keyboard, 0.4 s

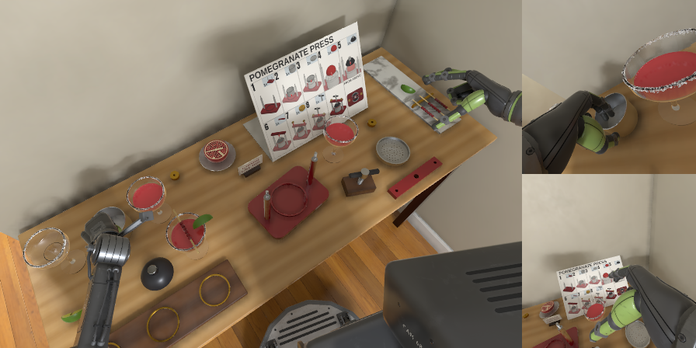R 370 547 495, -75 65 14, 2 -19 98, 96, tips 15 -12 123, 23 106 124, 6 106 125, -10 40 66, -22 39 60. L -418 842 303, -11 99 11, 72 16 -68, 30, tips 15 -24 124, 23 -70 125, 6 -69 125, -10 -40 66, -21 -39 59. Base. Camera 915, -2 87 50, 100 2 0

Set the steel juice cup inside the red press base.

L> f25
